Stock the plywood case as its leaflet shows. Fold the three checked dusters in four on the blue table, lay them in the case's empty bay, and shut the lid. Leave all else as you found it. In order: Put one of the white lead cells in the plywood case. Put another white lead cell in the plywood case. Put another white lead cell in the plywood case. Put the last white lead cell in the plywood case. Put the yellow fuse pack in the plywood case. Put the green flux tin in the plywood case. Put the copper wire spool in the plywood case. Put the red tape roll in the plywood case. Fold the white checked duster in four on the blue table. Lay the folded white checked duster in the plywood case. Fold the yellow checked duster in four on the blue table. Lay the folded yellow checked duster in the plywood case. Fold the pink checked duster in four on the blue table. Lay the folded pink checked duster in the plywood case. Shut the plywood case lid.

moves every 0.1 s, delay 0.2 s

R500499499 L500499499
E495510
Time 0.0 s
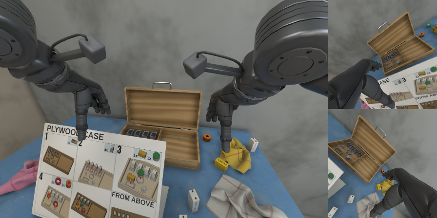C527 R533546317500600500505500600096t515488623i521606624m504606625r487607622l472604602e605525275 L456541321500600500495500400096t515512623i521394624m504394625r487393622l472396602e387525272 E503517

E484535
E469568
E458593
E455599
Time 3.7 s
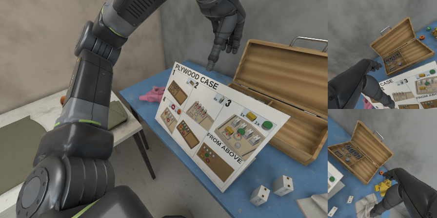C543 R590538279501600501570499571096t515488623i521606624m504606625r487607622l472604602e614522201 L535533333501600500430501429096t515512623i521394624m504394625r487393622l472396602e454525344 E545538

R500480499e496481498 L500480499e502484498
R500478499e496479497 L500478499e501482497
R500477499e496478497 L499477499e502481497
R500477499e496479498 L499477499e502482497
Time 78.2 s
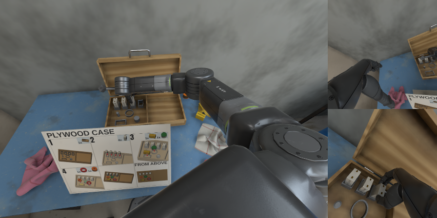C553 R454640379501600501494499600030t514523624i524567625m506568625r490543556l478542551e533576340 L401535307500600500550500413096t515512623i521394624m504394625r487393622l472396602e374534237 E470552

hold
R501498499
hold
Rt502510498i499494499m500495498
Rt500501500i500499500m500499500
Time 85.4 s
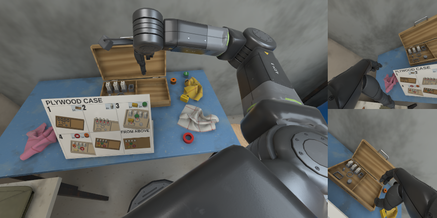C553 R479573363496599516475483595047t515515624i524578626m506578625r490540566l479539559e563547347 L401535308500600500550500413096t515512623i521394624m504394625r487393622l472396602e372534240 E470552

B463500500
B475500500
B488500500
B496500504
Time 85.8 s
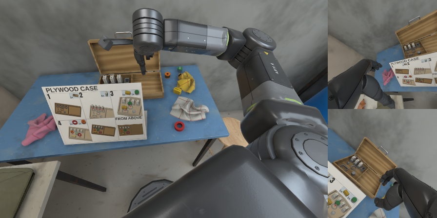C552 R479573363495598517475483595047t515515624i524578626m506578625r490540566l479539559e563547347 L401535308500600500550500413096t515512623i521394624m504394625r487393622l472396602e373534239 E470552

B498499512
B494499522
B490498532
B487498541
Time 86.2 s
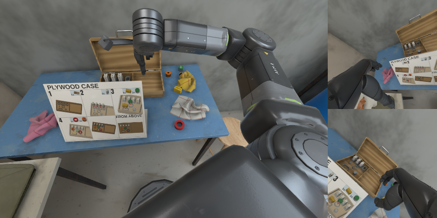C553 R479574363496599516475483595047t515515624i524578626m506578625r490540566l479539559e565547343 L401536308501600499550499413096t515512623i521394624m504394625r487393622l472396602e375534237 E470552

B484497550
B482496557
B479495565
B478495572
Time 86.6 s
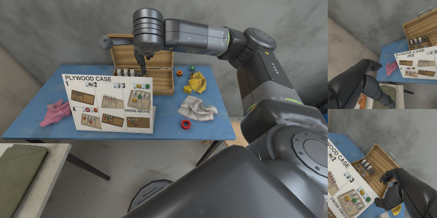C553 R480573363496599517475483595047t515515624i524578626m506578625r490540566l479539559e566547344 L401535307500600500550500413096t515512623i521394624m504394625r487393622l472396602e374534240 E470552

B477495575
B475494580
B474494583
B473494587
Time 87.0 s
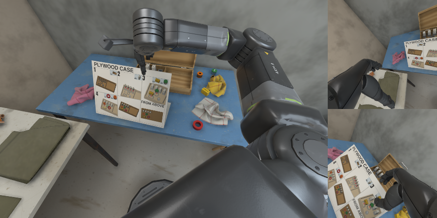C553 R479573363496599516475483595047t515515624i524578626m506578625r490540566l479539559e567547343 L401535307501600500550499413096t515512623i521394624m504394625r487393622l472396602e374534241 E470552

B473494588
B473494586
B473494586
B474494584
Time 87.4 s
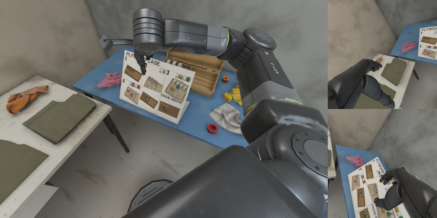C553 R479573363496599516475483595047t515515624i524578626m506578625r490540566l479539559e567547344 L401535307501600500550500413096t515512623i521394624m504394625r487393622l472396602e374534242 E470552

B475494580
B477494574
B478495570
B480496563
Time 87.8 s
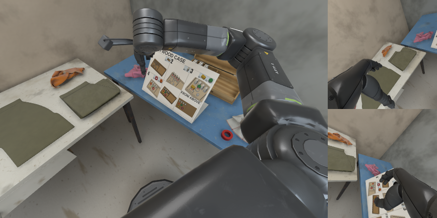C553 R479573363496599516475483595047t515515624i524578626m506578625r490540566l479539559e566547344 L401535308501600500550500413096t515512623i521394624m504394625r487393622l472396602e374534241 E470552

B483497555
B485497547
B488497538
B491498530
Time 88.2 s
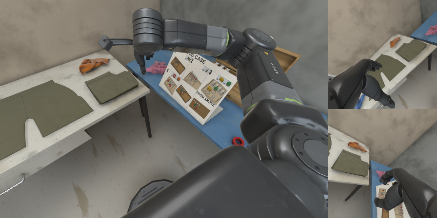C553 R479573363496599516475483595047t515515624i524578626m506578625r490540566l479539559e565547344 L401535308500600500550500413096t515512623i521394624m504394625r487393622l472396602e374534240 E470552

B494499519
B497500510
hold
hold
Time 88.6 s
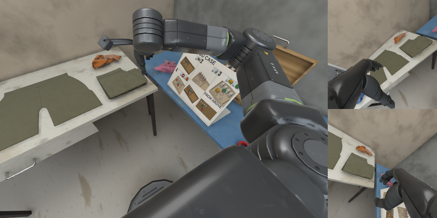C553 R479573363496599516475483595047t515515624i524578626m506578625r490540566l479539559e564547344 L401535308500600500550500413096t515512623i521394624m504394625r487393622l472396602e374534237 E470552

hold
hold
hold
hold
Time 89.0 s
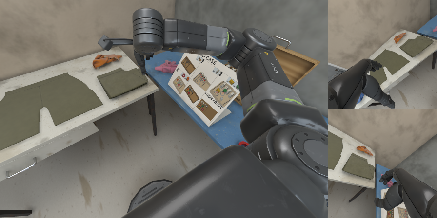C553 R479573363496599516475483595047t515515624i524578626m506578625r490540566l479539559e564547344 L401535308500600500550499413096t515512623i521394624m504394625r487393622l472396602e374534237 E470552

E512496
E538487
E572475
E603464
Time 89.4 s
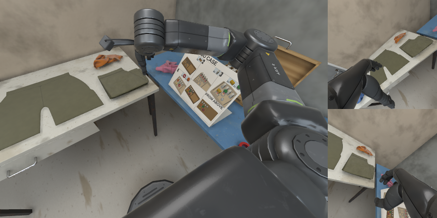C552 R482573363496599516477483596047t515515624i524578626m506578625r490540566l479539559e566547343 L402535309500600500548500412096t515512623i521394624m504394625r487393622l472396602e374534239 E471552

E619458
E617459
E597466
R500499499 E563478
